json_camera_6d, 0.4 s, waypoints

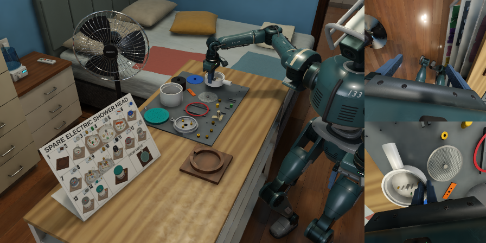R 153 -220 1798, -1 79 62, -53 52 -67, 9. L 492 212 974, 0 79 61, -76 -39 51, 110. Base. Camera 1802, 0 -79 -61
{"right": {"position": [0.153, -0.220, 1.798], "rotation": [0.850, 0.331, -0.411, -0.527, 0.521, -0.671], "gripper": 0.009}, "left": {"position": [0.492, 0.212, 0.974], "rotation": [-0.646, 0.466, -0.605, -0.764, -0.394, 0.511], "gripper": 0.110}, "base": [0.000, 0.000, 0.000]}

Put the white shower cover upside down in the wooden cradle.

{"right": {"position": [0.153, -0.187, 1.722], "rotation": [0.524, 0.531, -0.666, -0.852, 0.323, -0.413], "gripper": 0.000}, "left": {"position": [0.492, 0.211, 0.973], "rotation": [-0.652, 0.462, -0.601, -0.758, -0.399, 0.516], "gripper": 0.110}, "base": [0.000, 0.000, 0.000]}
